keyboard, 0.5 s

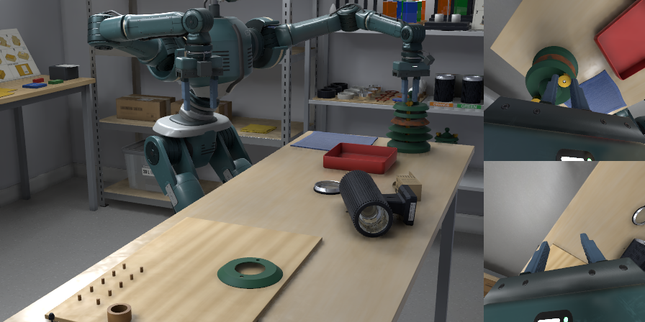R -107 306 1650, 0 100 0, 90 0 43, 60. L 548 379 2137, 0 100 -1, -98 0 -20, 24. Base. Camera 1311, 0 27 96, 100 1 0

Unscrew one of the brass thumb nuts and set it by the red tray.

L> r2 e63 l1 z15
